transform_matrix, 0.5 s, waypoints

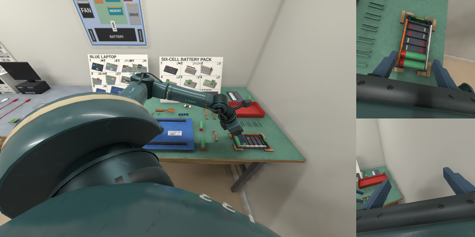R 431 -264 434, 93 35 -11, 37 -89 28, 110. L 530 182 66, 48 -42 -77, -64 -77 2, 74. Base. Head 53 42. Camera 80 66 490, 44 59 -67, 80 -60 0
right matrix: -0.001 0.370 0.929 0.431 0.298 -0.886 0.354 -0.264 0.954 0.277 -0.110 0.434; gripper: 0.110
left matrix: 0.602 -0.635 0.484 0.530 -0.476 -0.772 -0.420 0.182 0.640 0.023 -0.768 0.066; gripper: 0.074
base: 0.000 0.000 0.000
head: 0.926 0.738

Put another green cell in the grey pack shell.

right matrix: -0.001 0.370 0.929 0.431 0.299 -0.886 0.354 -0.263 0.954 0.278 -0.110 0.435
left matrix: 0.537 -0.739 0.408 0.370 -0.581 -0.674 -0.456 0.283 0.611 0.008 -0.791 0.071
head: 0.924 0.738
